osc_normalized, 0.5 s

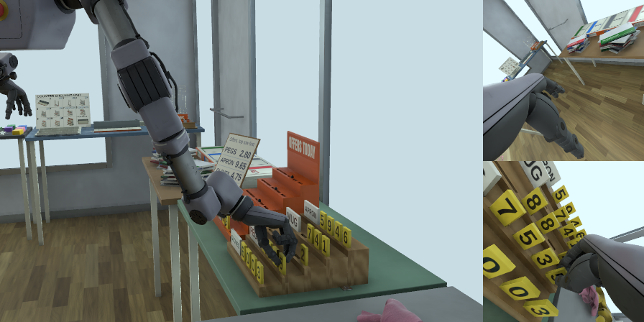R 34 -664 76, -26 -36 -90, 53 -83 17, 6, tips 15 36 125, 21 57 126, 5 56 126, -11 40 66, -27 38 59. L 593 425 346, 0 0 -100, -100 0 0, 96, tips 15 12 123, 26 -105 124, 5 -106 125, -16 -106 122, -40 -102 103. Base. Camera -1168 -868 547, 95 24 -19, 24 -97 -2

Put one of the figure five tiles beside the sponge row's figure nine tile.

[0.001, -0.004, 0.129, 0.000, 0.000, 0.000, 1.00, 0.030, 0.236, -0.132, -0.006, -0.112, -0.057, 0.000, -0.110, -0.067, 0.001, 0.001, -0.017, 0.002, 0.000, -0.019, 0.000, 0.000, 0.000, 0.000, 0.000, 0.000, -1.00, 0.000, 0.000, 0.000, 0.000, 0.000, 0.000, 0.000, 0.000, 0.000, 0.000, 0.000, 0.000, 0.000, 0.000, 0.000, 0.000, 0.000, 0.000]
